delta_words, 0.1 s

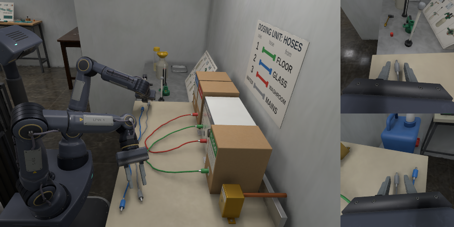R -88 635 586, 27 67 -69, -93 0 -37, 37. L -106 636 1254, 8 67 74, 99 0 -11, 37. Base. Camera 1537, 2 50 86, 100 -4 0

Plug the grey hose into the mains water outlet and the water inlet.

R right 7 down 23 near 7 ccw 4 L right 3 down 23 away 4 cw 1 B500500500
